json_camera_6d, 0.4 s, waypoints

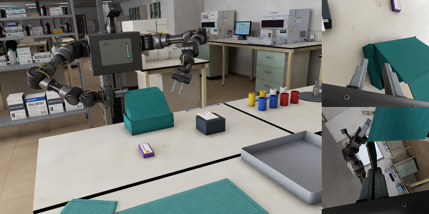R -206 -83 1539, 92 -18 34, -2 86 51, 2. L 91 -88 1539, -31 92 -22, -95 -32 -2, 30. Base. Camera 587, -6 -95 -31
{"right": {"position": [-0.206, -0.083, 1.539], "rotation": [0.380, 0.479, -0.791, -0.022, 0.860, 0.510], "gripper": 0.002}, "left": {"position": [0.091, -0.088, 1.539], "rotation": [0.085, -0.202, -0.976, -0.946, -0.323, -0.015], "gripper": 0.030}, "base": [0.000, 0.000, 0.000]}

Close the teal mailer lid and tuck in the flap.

{"right": {"position": [-0.207, -0.065, 1.547], "rotation": [0.373, 0.200, -0.906, 0.096, 0.963, 0.252], "gripper": 0.003}, "left": {"position": [0.038, -0.059, 1.464], "rotation": [-0.036, -0.130, -0.991, -0.849, -0.519, 0.099], "gripper": 0.099}, "base": [0.000, 0.000, 0.000]}
